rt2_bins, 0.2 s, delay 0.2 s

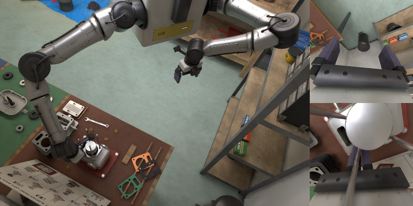R 336 -561 96, -10 27 -96, 93 37 0, 8. L 250 12 319, 0 0 -100, 0 100 0, 94. Base. Camera 774 -526 1164, -44 33 -84, 44 89 12

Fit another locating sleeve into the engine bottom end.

0 128 128 131 128 128 128 194 128 128 128 128 128 128 0 128 128 128
